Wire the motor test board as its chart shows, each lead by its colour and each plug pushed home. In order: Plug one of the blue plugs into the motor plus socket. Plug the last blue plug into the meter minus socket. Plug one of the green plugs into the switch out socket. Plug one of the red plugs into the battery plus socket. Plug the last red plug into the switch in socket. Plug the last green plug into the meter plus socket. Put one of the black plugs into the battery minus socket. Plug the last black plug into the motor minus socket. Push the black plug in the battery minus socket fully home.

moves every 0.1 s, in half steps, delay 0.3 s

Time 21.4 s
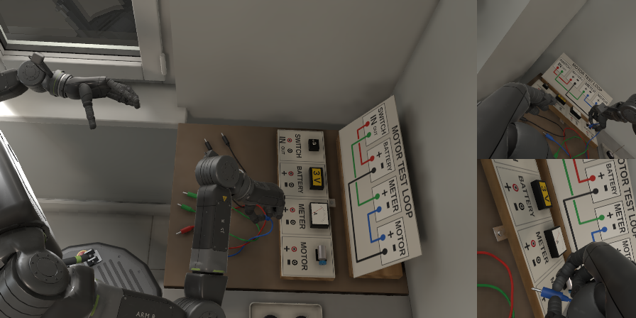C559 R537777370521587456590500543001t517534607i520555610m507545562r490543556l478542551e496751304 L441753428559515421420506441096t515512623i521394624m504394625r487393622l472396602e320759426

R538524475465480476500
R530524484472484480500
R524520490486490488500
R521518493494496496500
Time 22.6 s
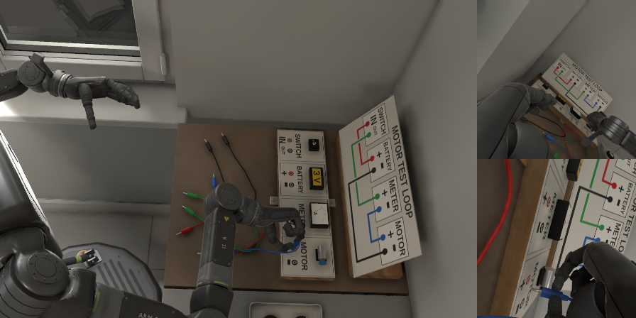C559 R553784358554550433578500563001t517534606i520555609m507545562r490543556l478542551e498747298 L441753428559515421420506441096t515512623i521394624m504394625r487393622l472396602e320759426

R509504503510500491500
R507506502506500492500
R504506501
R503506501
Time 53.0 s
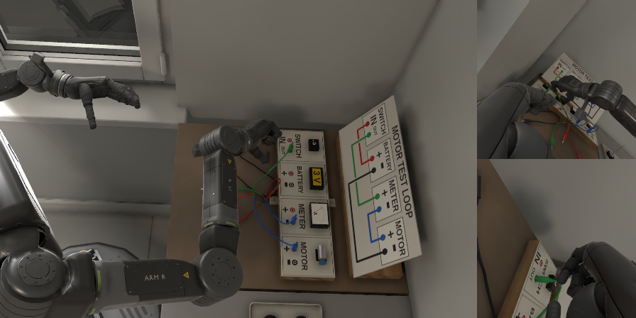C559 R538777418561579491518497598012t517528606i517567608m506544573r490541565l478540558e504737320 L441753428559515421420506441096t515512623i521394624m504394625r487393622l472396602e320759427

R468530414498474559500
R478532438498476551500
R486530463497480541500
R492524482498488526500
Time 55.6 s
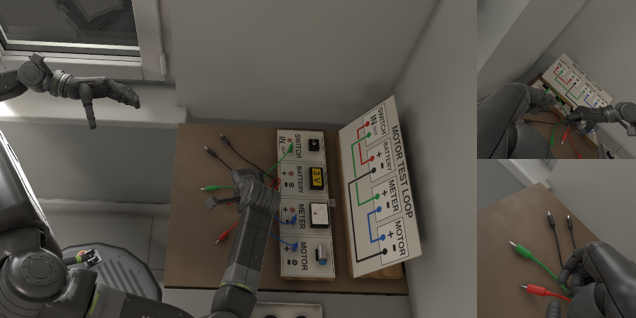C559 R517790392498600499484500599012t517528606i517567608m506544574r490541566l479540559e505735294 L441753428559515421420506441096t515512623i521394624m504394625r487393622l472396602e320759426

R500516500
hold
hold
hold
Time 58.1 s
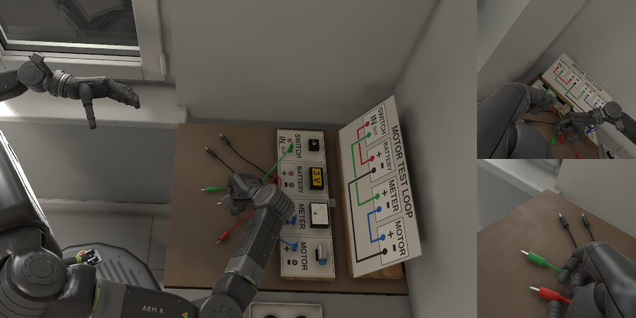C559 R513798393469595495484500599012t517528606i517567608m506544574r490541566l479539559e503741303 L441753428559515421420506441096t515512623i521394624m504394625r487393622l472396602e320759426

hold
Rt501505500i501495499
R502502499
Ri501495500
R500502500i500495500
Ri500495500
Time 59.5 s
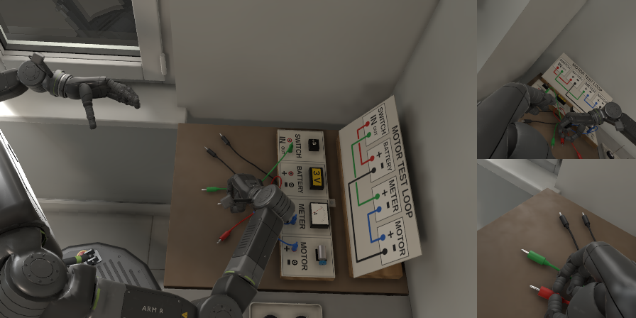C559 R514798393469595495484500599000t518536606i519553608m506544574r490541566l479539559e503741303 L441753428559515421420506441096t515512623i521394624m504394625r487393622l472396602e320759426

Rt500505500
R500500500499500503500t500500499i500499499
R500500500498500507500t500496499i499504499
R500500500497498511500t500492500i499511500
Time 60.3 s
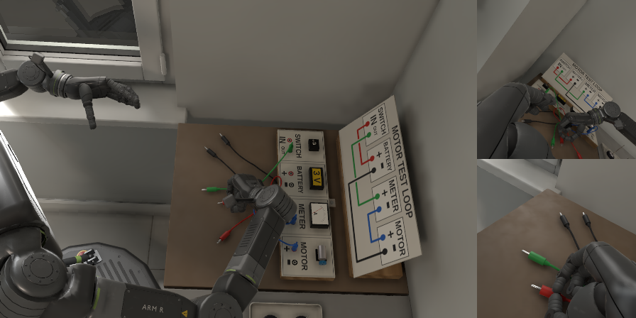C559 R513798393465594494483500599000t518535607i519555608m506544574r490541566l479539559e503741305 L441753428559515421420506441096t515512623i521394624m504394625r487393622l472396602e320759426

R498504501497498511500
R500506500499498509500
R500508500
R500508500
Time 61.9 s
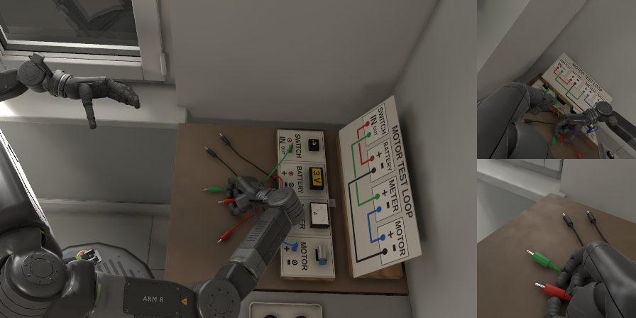C559 R513801393452587491481499598005t518533607i518562608m506544574r490541566l479539559e502743312 L441753428559515421420506441096t515512623i521394624m504394625r487393622l472396602e320759426

Rt500501499i500498499
Rt501504497i501495497m500500498r500500498l500501499
Rt501508496i502492495m500500497r500500497l501500497
Rt501508496i502491495m500500497r500500497l501501497
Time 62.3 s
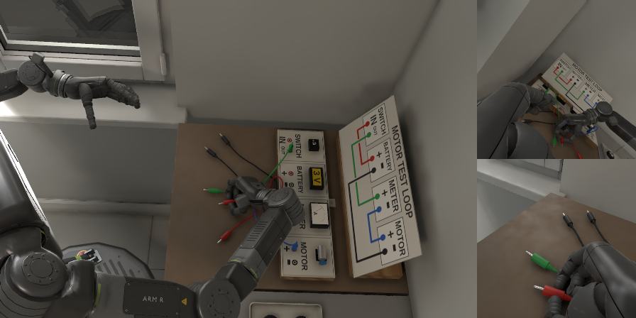C559 R513801393452587491481499598001t517534607i519557609m506544574r490541566l478539559e502743312 L441753428559515421420506441096t515512623i521394624m504394625r487393622l472396602e320759426

Ri501492496m500500497r500500497
Rm500500497r500500497l501500498
Rm500500497r500500497l500500498
Rt501507497m500500497r500500497l500500498
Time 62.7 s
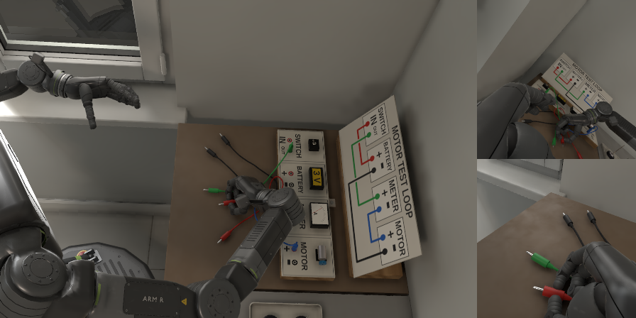C559 R513801393452587491481499598000t518534606i520556608m506544571r490541563l479539557e502743312 L441753428559515421420506441096t515512623i521394624m504394625r487393622l472396602e320759426

Rm500500497l500500498
Rm500500497r500501497l500501498
Rm500500497l500501498
hold
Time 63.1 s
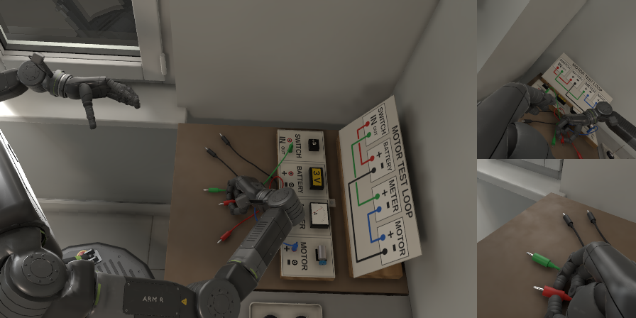C559 R513801393452587491481499598000t518535606i519556608m506544567r490540559l479540554e502743312 L441753428559515421420506441096t515512623i521394624m504394625r487393622l472396602e320759426

Rm500501498r499501499l500501499
R500496500t501509496i502490495m500501500r499502499
R500488500t501514493i502487492e507490496
R502476499499500498500i501486491
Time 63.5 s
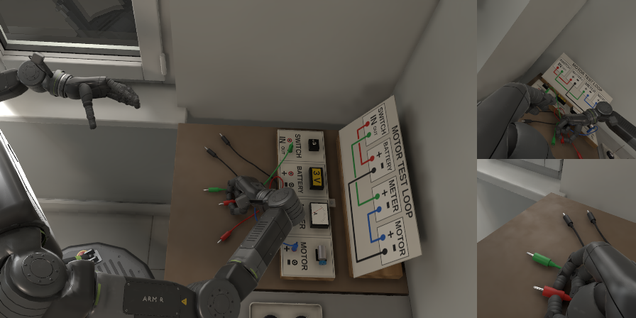C559 R513801393452587491481499598000t518535606i519556608m506544563r491541557l479541552e502743312 L441753428559515421420506441096t515512623i521394624m504394625r487393622l472396602e320759426

R504462501501502496500i500487491
R508450504502506487500t501509495i500491494m500500499l500500499
R516438510503512470500t502508496i501492495
R521434514506516454500
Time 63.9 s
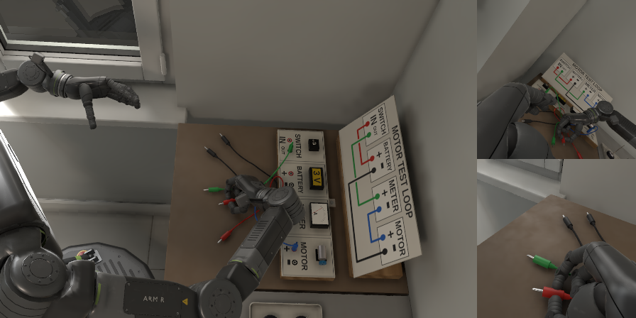C559 R513799393452587491481500598001t517535607i520556609m506545563r490543556l478542551e503741311 L441753428559515421420506441096t515512623i521394624m504394625r487393622l472396602e320759426

R527438518505520446500t501508496
R533448523505520444500
R538458527502520442500
R543468530500520443500
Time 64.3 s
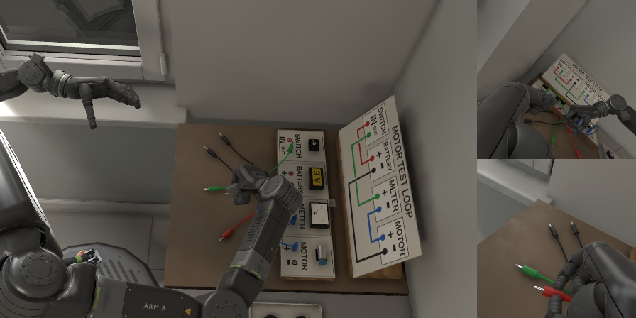C559 R516788395470595496488500599001t518535607i519555608m506545562r490543556l478542550e506736303 L441753428559515421420506441096t515512623i521394624m504394625r487393622l472396602e320759426

R548476531496520444500t501509496i502491495
R550484532494520443500t501511495i502489494
R554492531493520441500t501513494i502488493
R556500530491520442500t502514492i502486491
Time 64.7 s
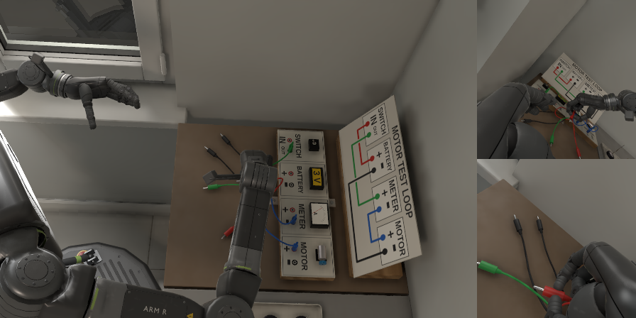C559 R525779400509600500503500600001t517535607i519555608m506545562r490543556l478542550e508730300 L441753428559515421420506441096t515512623i521394624m504394625r487393622l472396602e320759426

R559510527490520442500t502516491i503485490
R559518525486520444500t502517490i503484489
R559524521483522442500e483522571
R554528516484520446500
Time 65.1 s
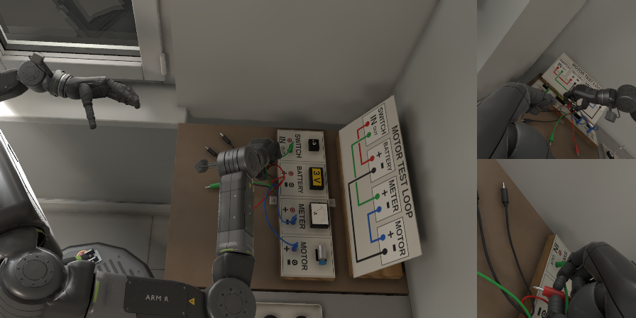C559 R537777407546589492516500599000t518535607i519555609m506545562r490543556l478542550e508730308 L441753428559515421420506441096t515512623i521394624m504394625r487393622l472396602e320759426

R545526510485516454500
R535526505487512466500
R530522501492508482500
R522520497t502514492i503486491
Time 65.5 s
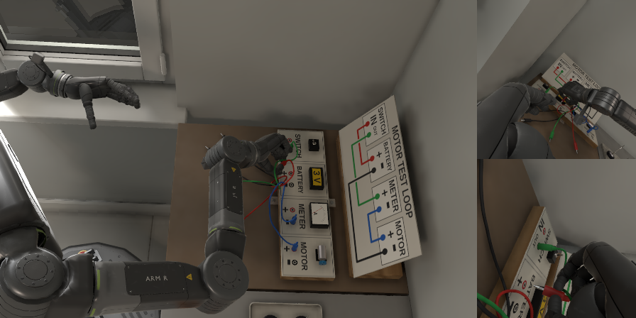C559 R549780411573564477530500595000t518535607i519555609m506545562r490543556l478542550e505735322 L441753428559515421420506441096t515512623i521394624m504394625r487393622l472396602e320759426

R513510496t501509495i502491494
Rt501508496i502492495
R501500497
hold
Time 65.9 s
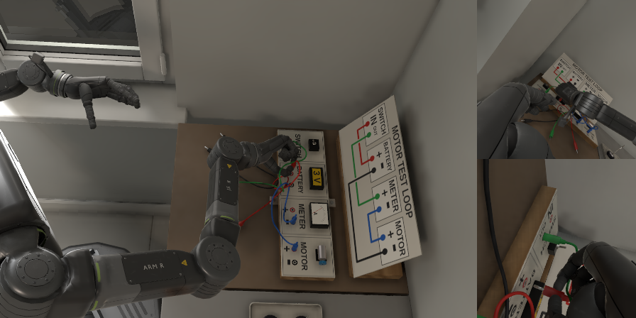C559 R556784412580551469536500593000t518535607i519555609m506545562r490543556l478542550e502738329 L441753428559515421420506441096t515512623i521394624m504394625r487393622l472396602e320759426

hold
R502502499501500497500
R504504499503500497500
R504506499504500499500
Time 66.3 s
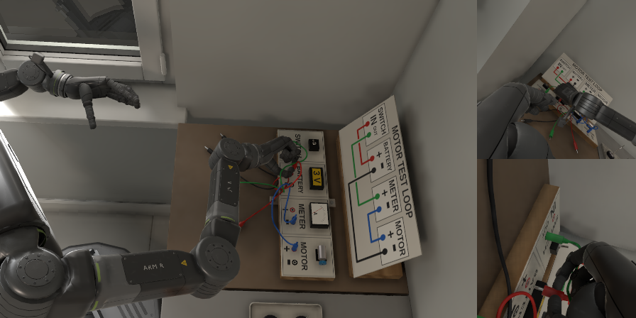C559 R556785412580551469536500593000t518535607i520555609m506545562r490543556l478542550e502738329 L441753428559515421420506441096t515512623i521394624m504394625r487393622l472396602e320759426

R506504500504500499500
R504504499
R502504499
R499504498
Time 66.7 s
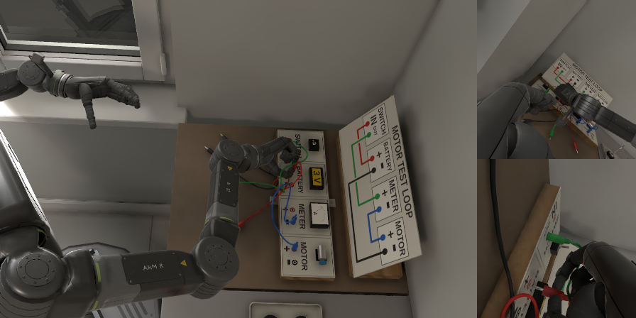C559 R556786412581550470536498593000t518535607i520555609m506545562r490543556l478542550e501739329 L441753428559515421420506441096t515512623i521394624m504394625r487393622l472396602e320759426

R500504500
R500506500
R499506498
hold
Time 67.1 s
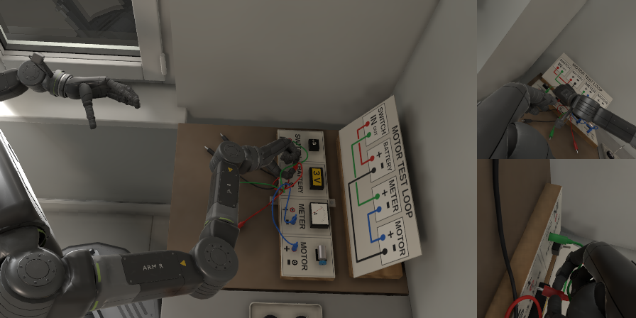C559 R557787412581550470536497593000t518535607i520555609m506545562r490543556l478542550e501739329 L441753428559515421420506441096t515512623i521394624m504394625r487393622l472396602e320759426

Rt501509496i501491495
Rt501511495i501489494
Rt501512493i501488492
R501502497t501514493i500486491
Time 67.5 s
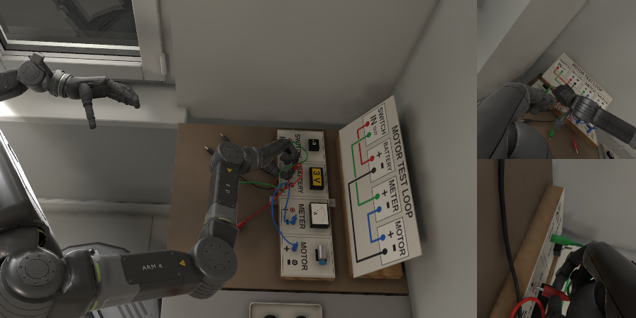C559 R557787412581550470536497593000t518535607i520555609m506545562r490543556l478542550e500740329 L441753428559515421420506441096t515512623i521394624m504394625r487393622l472396602e320759426

Rt502515492i501485490
Rt502514493i502486491
Rt503515491i503485490
Rt503517490i503484489
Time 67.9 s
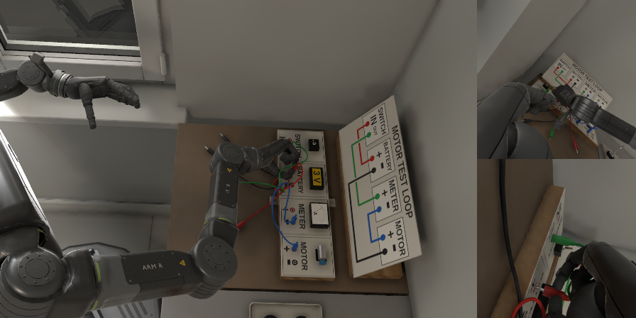C559 R557788412581550470536497593000t517535607i519555609m506545562r490543556l478542550e500740329 L441753428559515421420506441096t515512623i521394624m504394625r487393622l472396602e320759426

hold
hold
hold
R500502500t502516491i503485490
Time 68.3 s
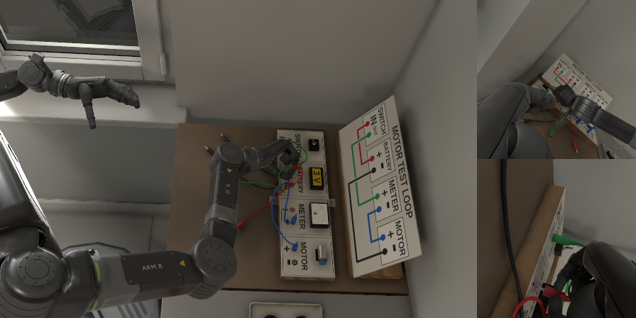C559 R557788412581550470536497593000t517535607i519555609m506545562r490543556l478542550e500740329 L441753428559515421420506441096t515512623i521394624m504394625r487393622l472396602e320759426

R497502499t502514493i503487492
R496504499t502512494i502488493
R496506499t502511494i503489493
Ri502489494
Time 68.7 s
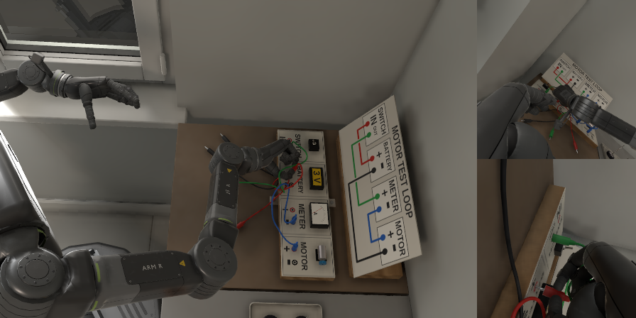C559 R557788412581550470536497593000t517535607i519555609m506545562r490543556l478542550e500740329 L441753428559515421420506441096t515512623i521394624m504394625r487393622l472396602e320759426

Rt502510495i502490494
hold
Rt502509495
Ri502491494
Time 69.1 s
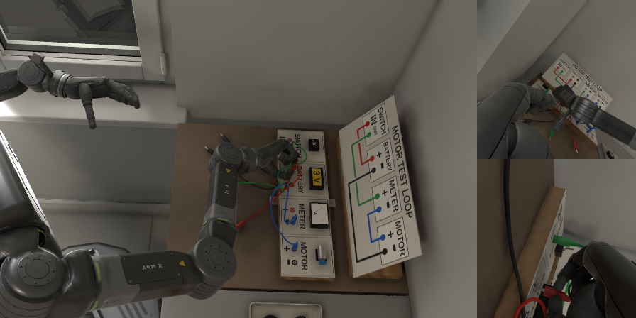C559 R556788412581550470536497593000t517535607i518555609m506545562r490543556l478542550e500740329 L441753428559515421420506441096t515512623i521394624m504394625r487393622l472396602e320759426

R499506498t502514492i503486491m500500501r500500501l501500501
R497508499t504521487i505480485
R496514499t504523485i505479483
R495518497i505478483r500500499
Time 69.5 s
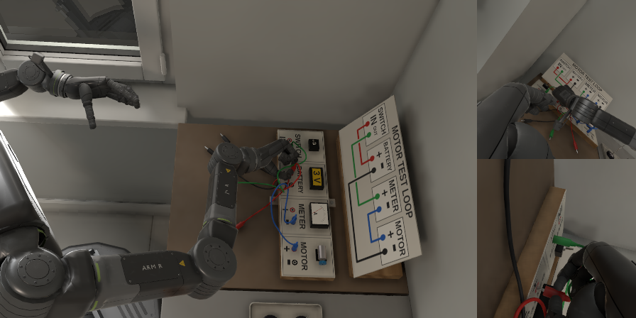C559 R556788412581550470536497593000t517535607i518555609m506545562r490543556l478542550e500740329 L441753428559515421420506441096t515512623i521394624m504394625r487393622l472396602e320759426

R497520497
R497526497501500502500
R498528494
R498532494
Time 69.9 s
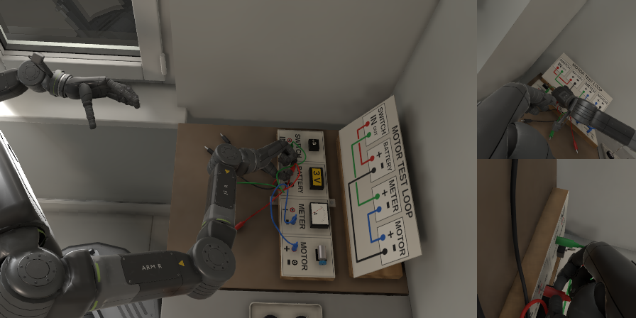C559 R556789412582550470536497593000t516535606i518556609m506545563r490543556l478542551e500741329 L441753428559515421420506441096t515512623i521394624m504394625r487393622l472396602e320759426

R498526494
hold
hold
hold
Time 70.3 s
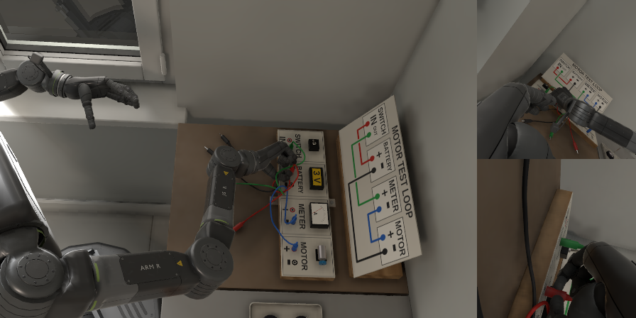C559 R555791412582550471536496593000t515536606i518556609m506545563r490543556l478542551e499742329 L441753428559515421420506441096t515512623i521394624m504394625r487393622l472396602e320759426

hold
R501512496t506522486m500500499
R501502497t505516491i504484488m500500502r500499502l500500501
R501498497t504503497i501498495m500499507r500498506l501497503e506492498
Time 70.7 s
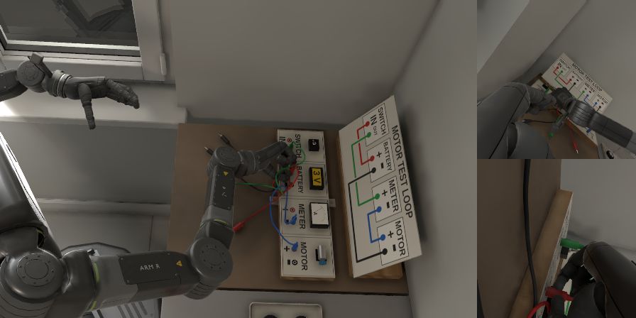C559 R555791412582550471536496593000t515536606i518556610m506545563r490543556l478542551e499742330 L441753428559515421420506441096t515512623i521394624m504394625r487393622l472396602e320759427

R499496498t503493501i499509498m500500507r500498505l501498505
R498496501t502491501i499510499m500500504r500499507l500499504
R494494502t501491501i499509500m500500503l500500503
R485494505t500496500i500503500m500500503r500499503
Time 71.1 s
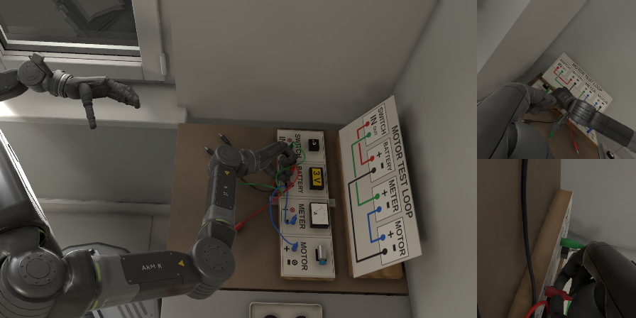C559 R555791412581550470536497593000t516536605i518557608m506544567r490541560l479540554e499741329 L441753428559515421420506441096t515512623i521394624m504394625r487393622l472396602e320759427

R475494508m500499504r500500501l500500502
R464492512
R458488514501500502500t500501500l500500502
R458478507502496508500
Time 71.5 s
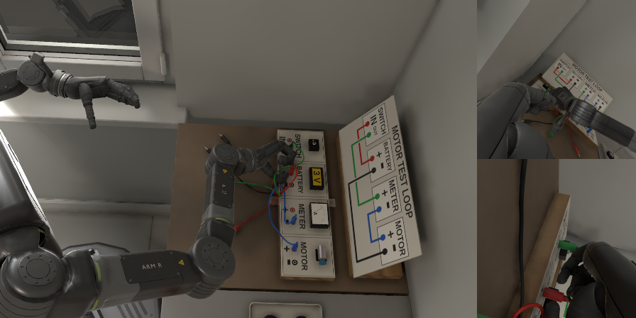C559 R553790413581550470536497593014t518527606i518567607m506544572r490540566l479539557e500741329 L441753428559515421420506441096t515512623i521394624m504394625r487393622l472396602e320759427

R461468498506490517500
R468464479511482534500
R469466462514474550500e539462407
R474470445513470559500
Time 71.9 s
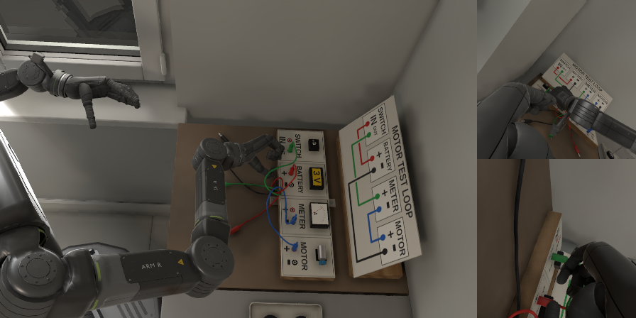C559 R545787415580553473534497594012t518527606i518566607m506543574r490540566l478539560e499742330 L441753428559515421420506441096t515512623i521394624m504394625r487393622l472396602e320759427

R474474435512468563500
R476482428509468565500
R480488420504468564500e506464401
R484494419502470563500e493490422
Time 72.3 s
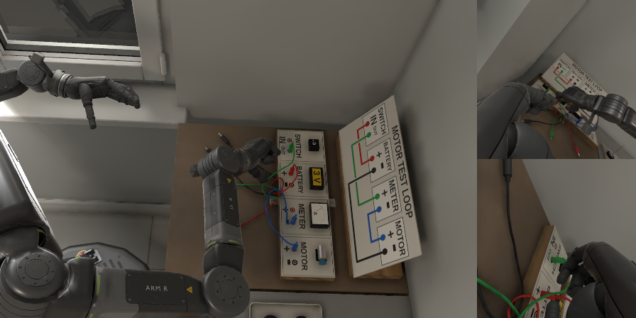C559 R538782408561579491517498598012t518528606i518566607m506543574r490540566l478539560e506735313 L441753428559515421420506441096t515512623i521394624m504394625r487393622l472396602e320759427

R486502418500470563500e489500440
R488508424495468563500e494500468
R489514428493468563500
R488524439489468563500
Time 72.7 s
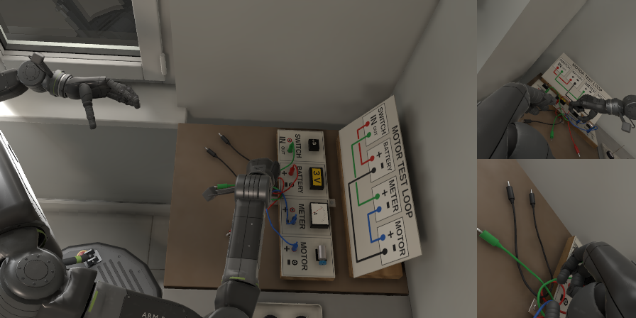C559 R532781392523597501496500600012t518528606i518566607m506543574r490540566l478539560e508729294 L441753428559515421420506441096t515512623i521394624m504394625r487393622l472396602e320759426

R489530447485468562500
R489530466485472551500
R493526479488480540500
R495516491492488521500
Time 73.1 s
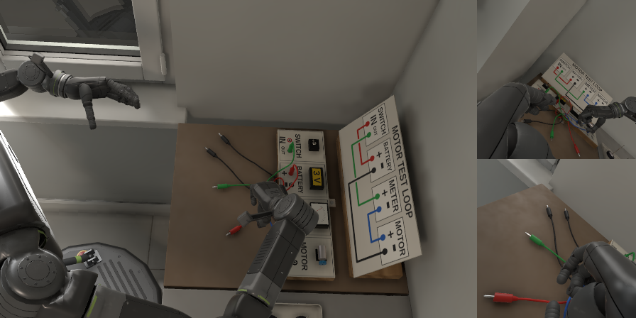C559 R528784378482598495474500597012t518528606i518566607m506543574r490540566l478539560e507730291 L441753428559515421420506441096t515512623i521394624m504394625r487393622l472396602e320759427

R499506496497496509500
hold
R500498500498500501500
R500500500
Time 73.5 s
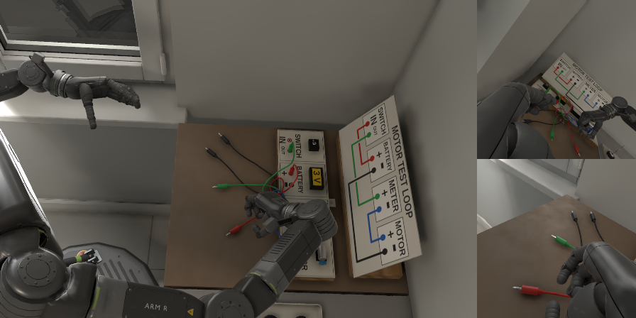C559 R526789374461591485462499593012t518528606i518566607m506543574r490540566l478539560e507732303 L441753428559515421420506441096t515512623i521394624m504394625r487393622l472396602e320759427

R500500500
R494504500500498500500
R477510499499494504500
R462526500496490508500
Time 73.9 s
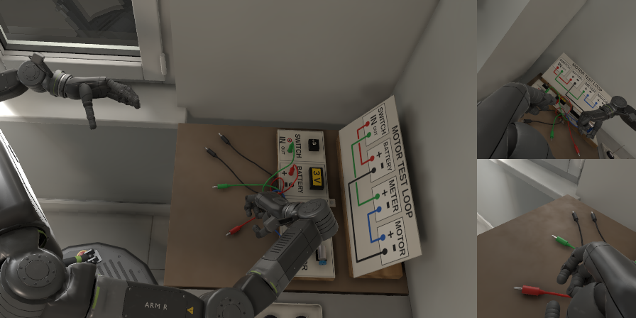C559 R526789374460590484462500593012t518528606i518566607m506543574r490540566l478539560e507732304 L441753428559515421420506441096t515512623i521394624m504394625r487393622l472396602e320759427

R456542502495486510500
R465550503496488508500
R480542502
R492532501
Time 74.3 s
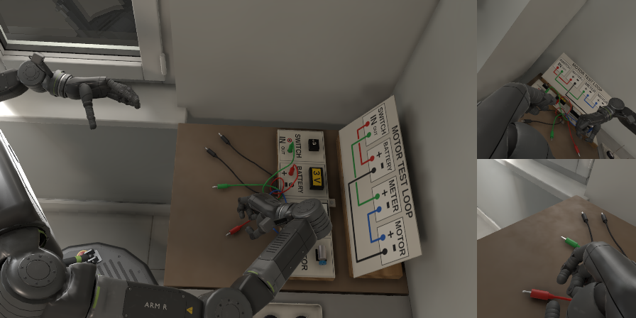C559 R521792374458589481458500591012t518528606i518566607m506543574r490540566l478539560e507734305 L441753428559515421420506441096t515512623i521394624m504394625r487393622l472396602e320759427

R499522498
R499514498
hold
hold
